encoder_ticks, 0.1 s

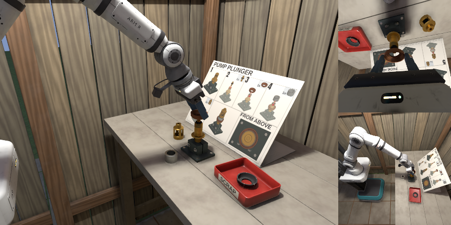R joints 4 34 96 0 22 1, 728 -52 160, 48 -4 -88, 8 100 0, 55. Torso joints 502. Camera 304 -634 463, 43 81 -39, 88 -47 -1
2098,2433,3139,2045,2293,2054,55,502

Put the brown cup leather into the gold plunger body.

2098,2446,3147,2046,2272,2054,44,502
